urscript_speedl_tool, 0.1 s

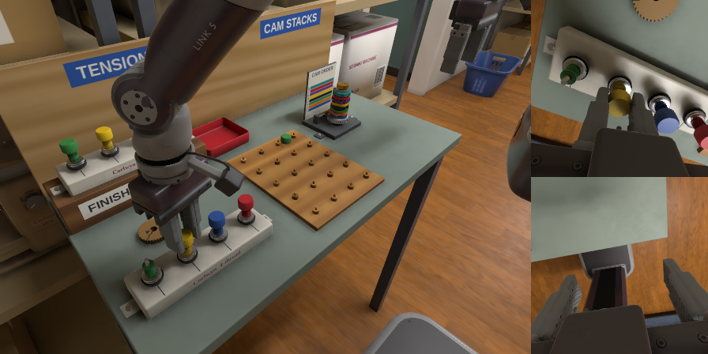R 422 242 716, 0 100 0, 74 0 67, 94. L -119 371 329, 0 100 0, 55 0 84, 25. Base. Camera 454, 0 62 78, 100 -1 0

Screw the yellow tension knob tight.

speedl(in_tool([0.000, 0.000, 0.000, 0.00, 0.00, 0.00]), a=5) # right
rq_move(0) # right
speedl(in_tool([0.000, 0.000, 0.000, 0.01, 0.00, 2.08]), a=5) # left
rq_move(203) # left
set_base([0.000, 0.000, 0.00])
